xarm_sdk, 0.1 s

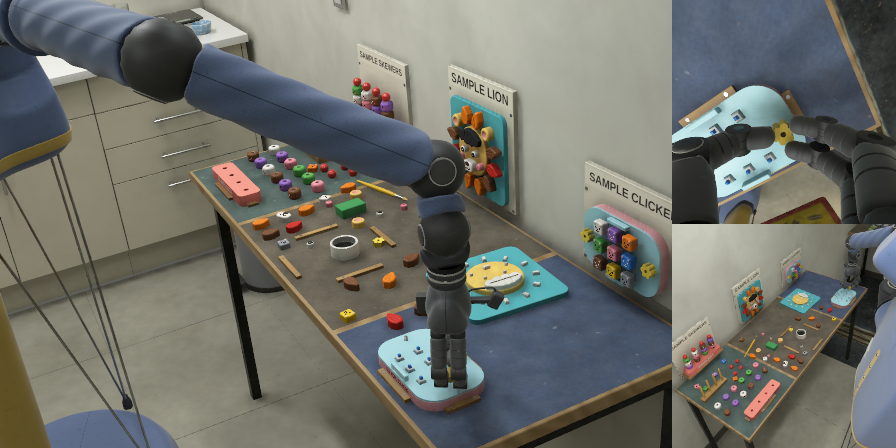R 260 -1113 852, -1 0 -100, -81 -58 1, 12, tips 0 -21 159, 15 14 161, -15 12 161. Base. Camera -620 -1881 1735, 59 67 -45, 71 -70 -11
arm.set_servo_cartesian([259.8, -1112.5, 852.2, 179.7, 0.3, -54.5])
arm.set_gripper_position(66)
arm.move_thumb(0.0, -21.0, 158.5)
arm.move_index(15.2, 14.5, 161.1)
arm.move_middle(-15.2, 11.9, 161.1)
base.move(0.0, 0.0, 0.0)

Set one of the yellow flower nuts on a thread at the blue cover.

arm.set_servo_cartesian([260.9, -1113.8, 842.8, 179.7, 0.1, -54.5])
arm.set_gripper_position(0)
arm.move_thumb(0.0, -13.6, 155.0)
arm.move_index(15.2, 6.9, 157.4)
arm.move_middle(-15.2, 5.4, 157.3)
